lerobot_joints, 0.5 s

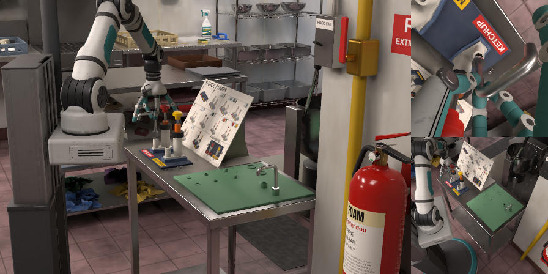R joints -70 38 89 0 53 -35, 262 565 162, 1 0 -100, -28 96 0, 6, tips 0 -11 146, 89 -29 145, 7 9 146, -6 8 146, -89 -29 145. Torso joints 744. Base. Camera 297 -1760 756, 7 96 -28, 100 -7 0
{"j1.pos": -70.4, "j2.pos": 38.0, "j3.pos": 88.7, "j4.pos": -0.4, "j5.pos": 52.9, "j6.pos": -35.3, "grip.pos": 4, "thumb_x.pos": 0.0, "thumb_y.pos": -11.1, "thumb_z.pos": 145.9, "index_x.pos": 89.0, "index_y.pos": -29.1, "index_z.pos": 144.8, "middle_x.pos": 6.5, "middle_y.pos": 9.1, "middle_z.pos": 145.9, "ring_x.pos": -6.2, "ring_y.pos": 8.4, "ring_z.pos": 145.9, "little_x.pos": -89.3, "little_y.pos": -28.8, "little_z.pos": 145.4, "t1.pos": 744.4, "forward.pos": 0.0, "left.pos": 0.0, "turn_left.pos": 0.0}

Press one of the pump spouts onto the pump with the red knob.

{"j1.pos": -69.8, "j2.pos": 39.7, "j3.pos": 87.3, "j4.pos": 1.3, "j5.pos": 53.4, "j6.pos": -36.9, "grip.pos": 2, "thumb_x.pos": 0.0, "thumb_y.pos": 10.4, "thumb_z.pos": 131.2, "index_x.pos": 89.0, "index_y.pos": -29.0, "index_z.pos": 144.8, "middle_x.pos": -5.8, "middle_y.pos": -7.0, "middle_z.pos": 132.8, "ring_x.pos": 5.4, "ring_y.pos": -7.3, "ring_z.pos": 133.4, "little_x.pos": -89.2, "little_y.pos": -28.9, "little_z.pos": 145.5, "t1.pos": 744.4, "forward.pos": -0.1, "left.pos": -0.1, "turn_left.pos": 0.0}
